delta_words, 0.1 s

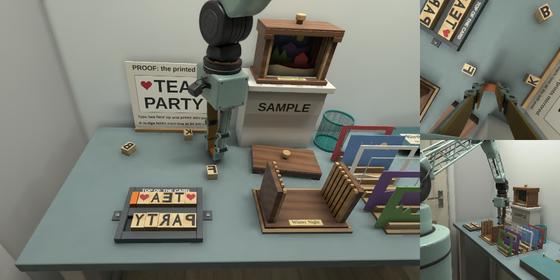R 37 437 549, 0 100 0, -44 0 90, 33. Camera 471, 3 60 80, 100 -5 0

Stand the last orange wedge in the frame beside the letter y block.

R left 18 up 21 near 7 cw 3 close 33
